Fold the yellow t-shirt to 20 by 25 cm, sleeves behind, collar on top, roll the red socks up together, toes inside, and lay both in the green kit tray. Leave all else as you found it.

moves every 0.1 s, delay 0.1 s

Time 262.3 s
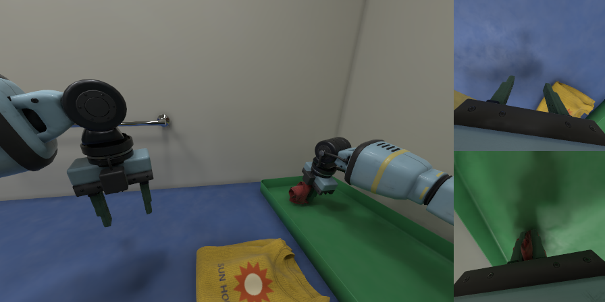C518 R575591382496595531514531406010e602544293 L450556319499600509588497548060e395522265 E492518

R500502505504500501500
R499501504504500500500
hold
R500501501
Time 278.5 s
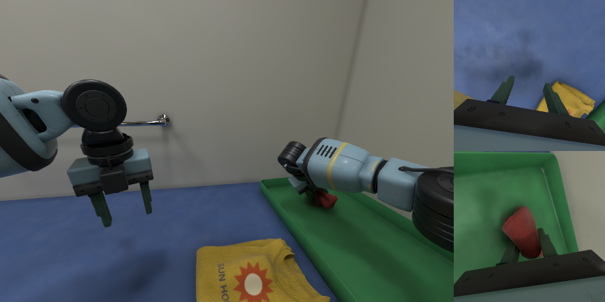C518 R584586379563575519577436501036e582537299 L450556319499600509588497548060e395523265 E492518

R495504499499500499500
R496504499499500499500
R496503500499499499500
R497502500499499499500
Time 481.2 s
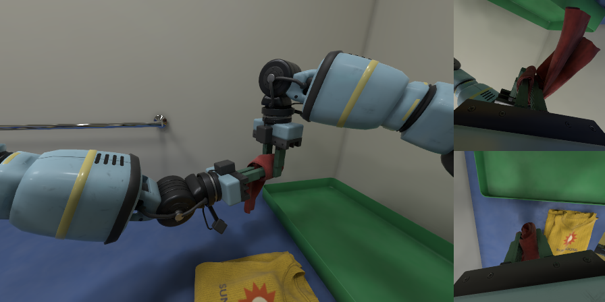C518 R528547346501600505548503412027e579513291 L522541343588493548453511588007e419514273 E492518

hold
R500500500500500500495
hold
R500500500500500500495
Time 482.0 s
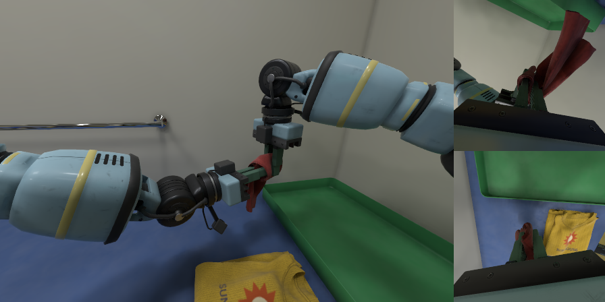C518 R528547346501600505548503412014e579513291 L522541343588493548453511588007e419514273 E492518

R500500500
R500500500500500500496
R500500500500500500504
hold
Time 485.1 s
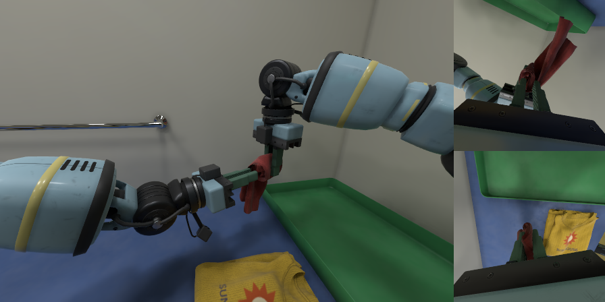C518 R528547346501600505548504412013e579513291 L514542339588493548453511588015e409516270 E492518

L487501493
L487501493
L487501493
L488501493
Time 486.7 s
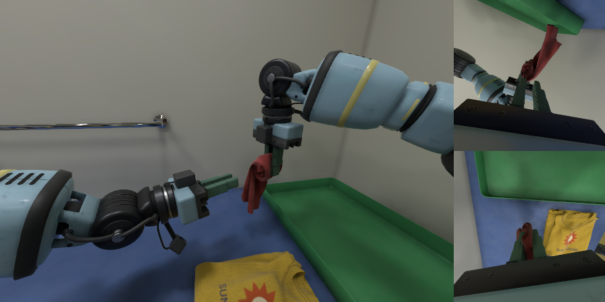C518 R528547346501600505548504412013e579513291 L503542333588493548453511588015e396520265 E492518

R499499500499498501500 L501498499489499496504
L502497499487499494500
R499499500499499501500 L501498500486499494500
R500500500499499501500 L502499500486500494500
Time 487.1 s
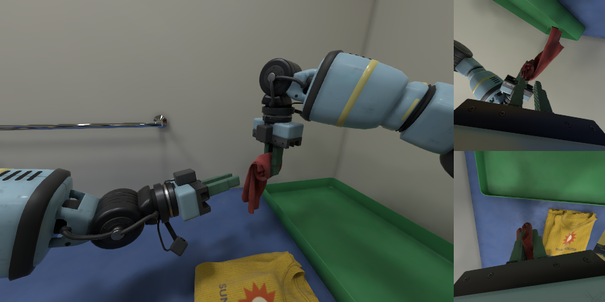C518 R527547346500600504549503413013e579513292 L504542333587494550453524585019e396519264 E492518

R501500500499498501500 L502498500486500493504
R500499500 L501498500486499493500
R500499500499499501500 L501498499485499493500
R499499499499499502500 L502498499485499493500
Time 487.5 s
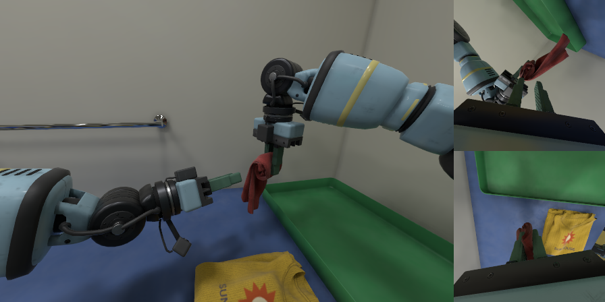C518 R528547346499600503551503414013e579514292 L504541333586496551456546577023e395520264 E492518

R500499500499498502500 L502498500485499493505
R500499500 L502497500485499493500
R499499500499498501500 L501497500485498493500
L501498500485498492500
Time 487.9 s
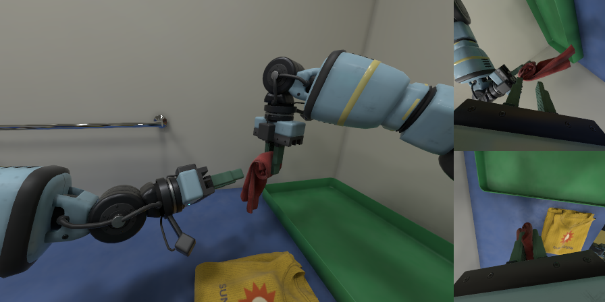C518 R527546346497600501553503415013e579514292 L505540333585499553461567563028e395520264 E492518

R500499500499498501500 L502498500485498492505
L502498500485498492500
R500500500499498501500 L502498499485498492500
R499499500 L501498499484498492500
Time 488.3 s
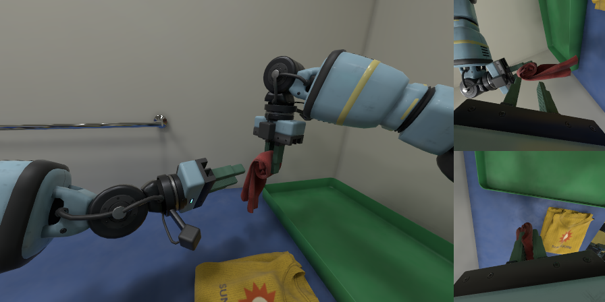C518 R527546346495600500555503417013e579514292 L506539333583501555469583545033e396518264 E492518

R499499500499498501500 L501498500484498491505
R500499500499498502500 L502497500485498491500
R500500500 L502498500485498491500
R500499500499499501500 L502497500485498491500
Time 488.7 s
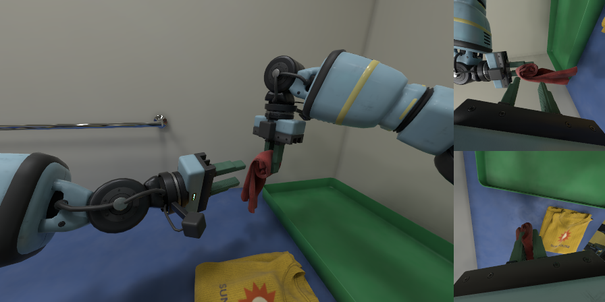C518 R527545346493600498557502418013e579515292 L506538332582504557479595523038e397517264 E492518

R499499500499498501500 L501498500484497491504
R499499500499498501500 L501497501484497491500
R500499500500498501500 L502498500485497491503
R500499500500498501500 L502498500485497491500
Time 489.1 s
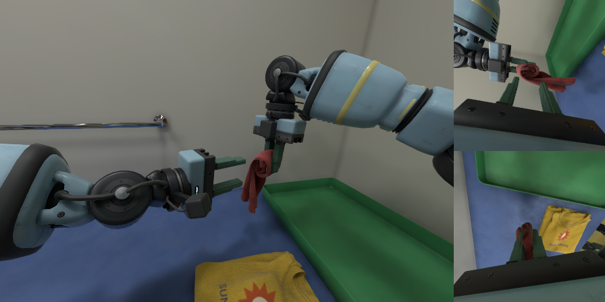C518 R527545346492600497559502419013e579515293 L507537332581506559492600499042e398515263 E492518

R500499500499498502500 L502498500485497491500
L501497501485497491500
R500499500499498501500 L501498501485497490505
R499499499499498501500 L502498500485496490500
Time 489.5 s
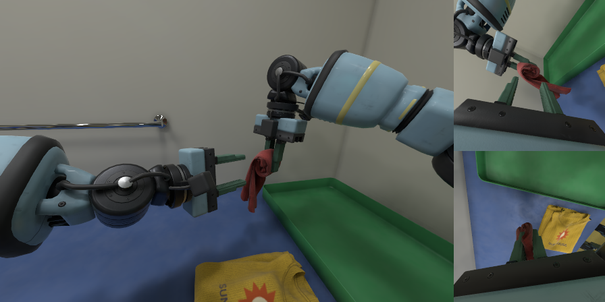C518 R527545346490599496561503421013e579515293 L508536333579509561507597477045e399513263 E492518

R499499499499498501500 L502498500485496490500
R500499500499498501500 L502498500485497491500
R500499500499498501500 L501498500485497491505
R499499500499498501500 L501498500485496490500
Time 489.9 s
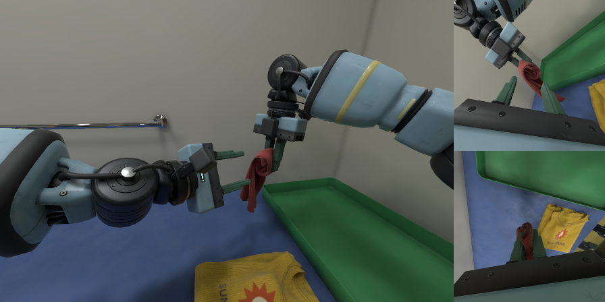C518 R527544346489599494563503422013e578516293 L508535333577511562522587457050e400512263 E492518

R499499500499498501500 L502498500486496490500
L502498500486496490500
R500499500499499501500 L502498501486496490504
R500499500499498502500 L502498500486496490500
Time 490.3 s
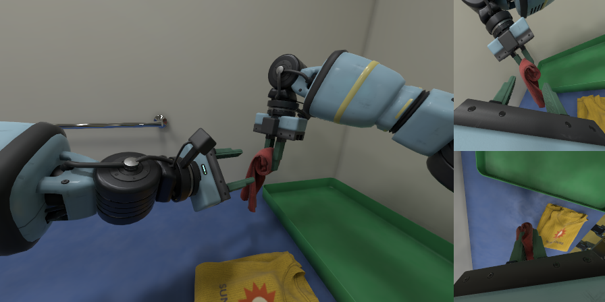C518 R526544346487599493565503424013e578516293 L509534333576514564537572441055e401510262 E492518

L501498500486496490500
R499499500500498501500 L501498500487496491500
R499499500499498501500 L501498501487495491505
R500499500499498501500 L502498501487495490500
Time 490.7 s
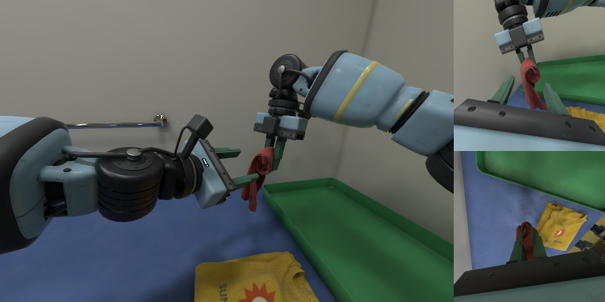C518 R526544346486599491566503425013e578516293 L510533333574516565550552431059e402509262 E492518

R500499500499498501500 L502498501487496490500
L501498500488496491500e499507504
R499499499499499501500 L501498500488495491504
R499500499499498501500 L501499501488495491500e498511506
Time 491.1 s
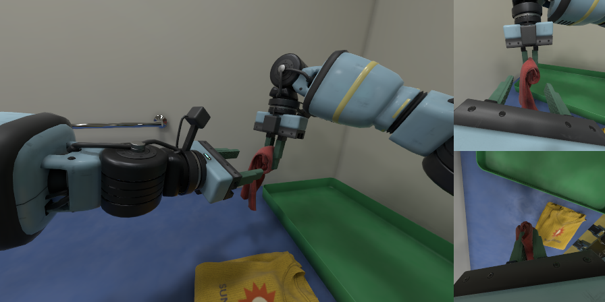C518 R526543346484598490568503427013e577516293 L511532333572518567561530426064e402510263 E492518

R500500500499498501500 L502498501488496490500e497514507
R500499501499498501500 L501499501488496490500e497515507
L501499500490496492500e499514507
R500499500500499501500 L501499500494497495500
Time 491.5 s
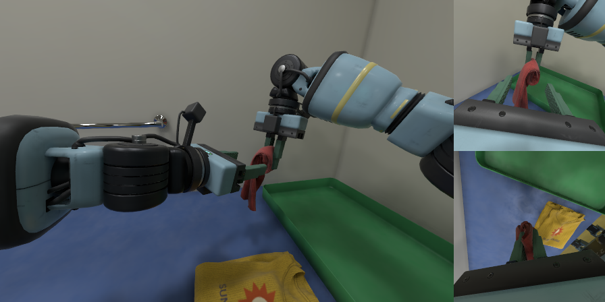C518 R526543346483598488570503428013e576517294 L511532333570520568568507427068e402515266 E492518

L500499500498499498503
hold
hold
hold
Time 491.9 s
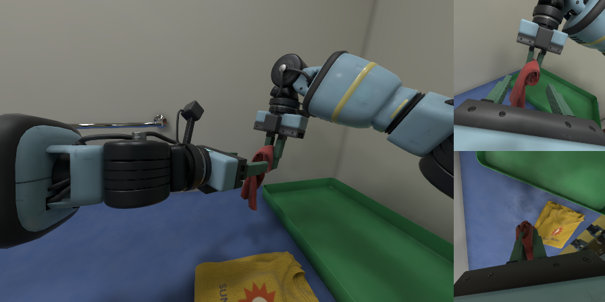C518 R526543346482598488570504429013e576517294 L511532333570521569570500429071e401517267 E492518

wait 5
L502501502
L504502504
L505503505
L505503505
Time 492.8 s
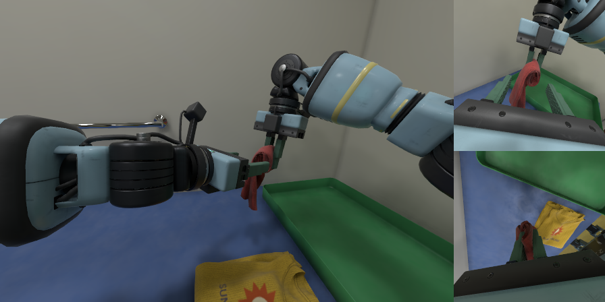C518 R526543346482598488570504429013e576517294 L512532334570521569570500429071e402517267 E492518

L506503506
L507503506
L507503507
L506503507
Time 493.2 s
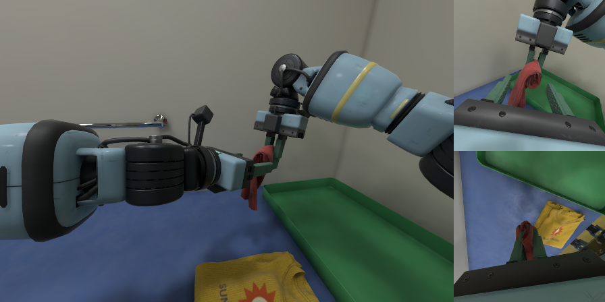C518 R526543346482598488570504429013e576517294 L515534337570521569570500429071e405518269 E492518

L507504507
L506503507
L506503506
L506503506
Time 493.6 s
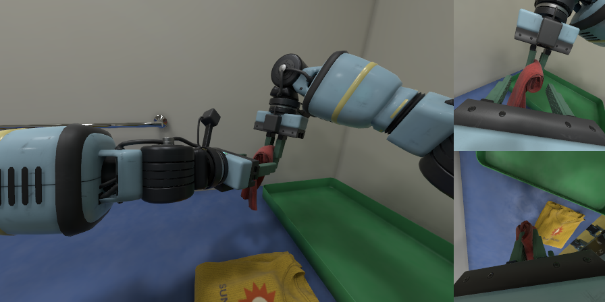C518 R526543346482598488570504429013e576517294 L518535340570521569570500429071e408520271 E492518

L505502505
L504502504500500500491
L503501503
L503501502500500500489
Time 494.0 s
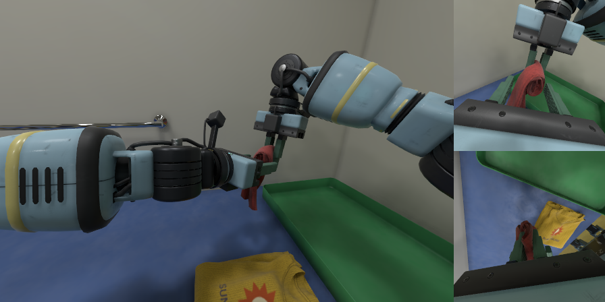C518 R526543346482598488570504429013e576517294 L520536342570521569570500429062e411520273 E492518

L504501501
L504501501500500500490
L503500501
L503500502500500500490
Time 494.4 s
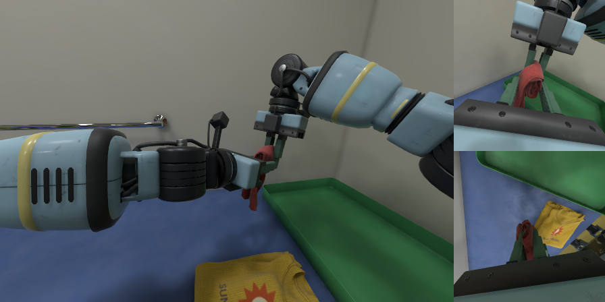C518 R526543346482598488570504429013e576517294 L521536343570521569570500429042e412521274 E492518

L504501502
L503501501500500500490
L502501501500500500490
R499500499 L502500501
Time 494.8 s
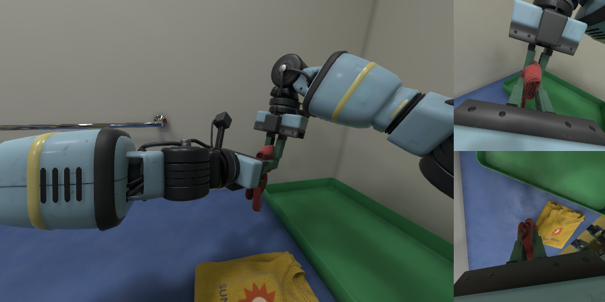C518 R526543346483598488570504429013e576517294 L522536343570521568570500429023e414521274 E492518

L502500501500500500492
hold
hold
R499500499500500500504
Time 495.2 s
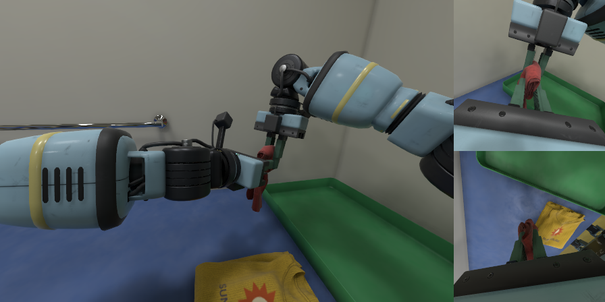C518 R526543346483598488570504429013e576517294 L523537343570521568570500429018e414521274 E492518

hold
hold
hold
hold
L500500501500500500490
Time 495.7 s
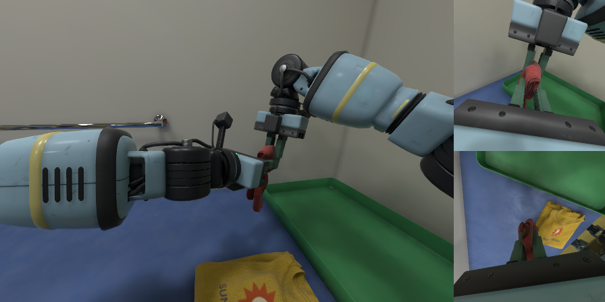C518 R526543346483598488570503428012e576517294 L523537343570521568570500429018e414521274 E492518

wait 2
L500500501500500500493
L500500501500500500493
L501500501500499500493
hold
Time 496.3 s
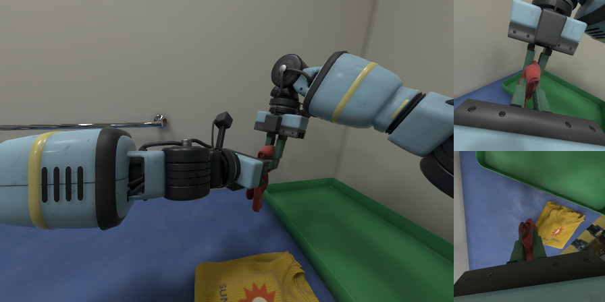C518 R526543346483598488570503428012e576517294 L523537343570521568570501428015e414521274 E492518

hold
hold
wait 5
R498500499500499501514 L500500501500500499500
R498500499500499501536
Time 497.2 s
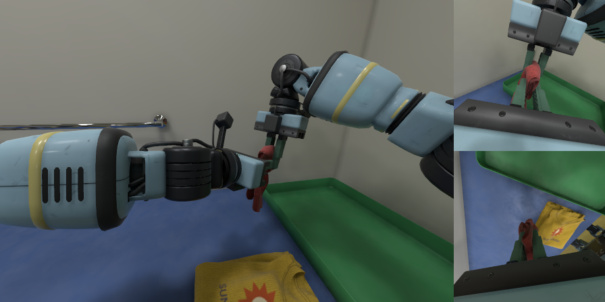C518 R526543346483598488570503428012e576517294 L523537343569521569570501429014e414521274 E492518

R499500499500500500500
R500500500500500500535
hold
R500499500500500500511
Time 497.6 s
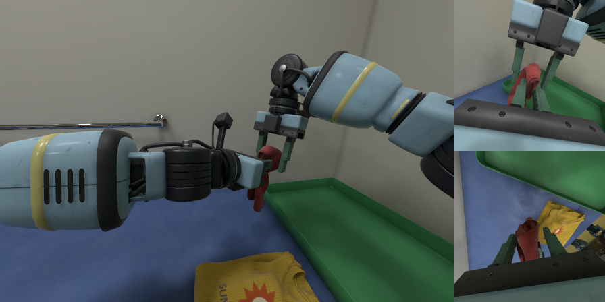C518 R526543346482598488570504429062e577517294 L523537343570521569570500429014e414521274 E492518

R501497501501501499500
R502494502502502499506 L500500500501500501500
R503492502504502499500
R503490503505503499507 L500500500502501501500
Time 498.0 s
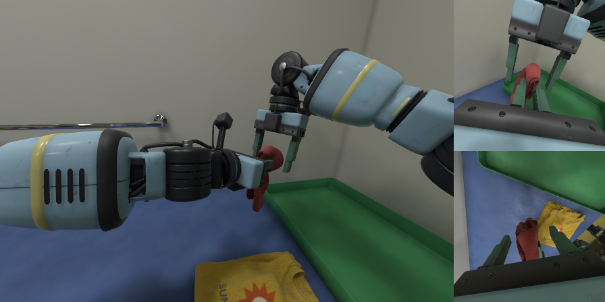C518 R526542347483598490569504428079e576516293 L523537343570521569570501429014e414521274 E492518

R504489503505503499500 L500500500502501502500
R504488503505503499507 L500500500502501502500
R504487504505504498500 L500499500502501503500
R504486504506504498507 L500500500503501503500
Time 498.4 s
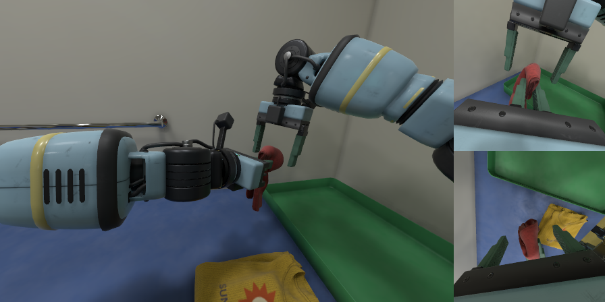C518 R528537348484599498566509425093e578513292 L523537343570520568569504428014e414521274 E492518

R504486503506503498500 L500500500504501503500
R505487503506503499506 L500501500504501504500
R504488504505503499500 L500500500504501504500
R504489503505503499504 L500500500505501505500
